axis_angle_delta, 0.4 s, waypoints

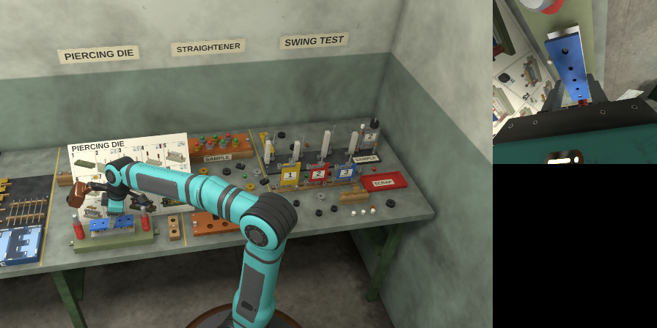R 380 427 99, -2 29 -96, -100 -5 1, 44. Base. Camera -709 157 1300, 73 -13 -67, -15 -99 3

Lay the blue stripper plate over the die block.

position: 0.0 0.0 -1.0; gripper: 3.4
base: 0.0 0.0 0.0
